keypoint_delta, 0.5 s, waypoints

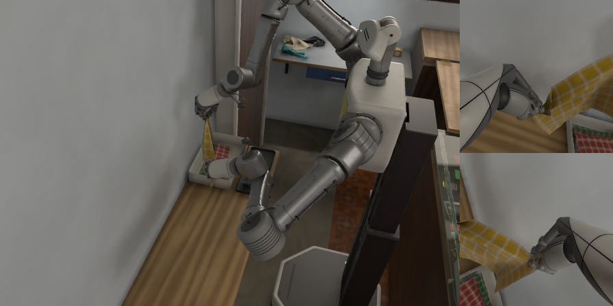R -85 939 1289, -12 91 40, -96 -1 -27, 0, tips 17 43 135, 24 54 136, 8 53 136, -12 52 132. L -49 1068 1134, -14 73 67, 98 0 21, 0, tips 18 -45 135, 18 -58 136, 6 -54 135, -11 -51 131. Base. Camera 1371, 1 66 75, 100 -1 0

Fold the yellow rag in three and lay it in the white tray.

R519494474473456560474456557t503528488i497482492m498491494 L520549541467441541468441537t503476489i503519493m500506497r500500500 B500500500
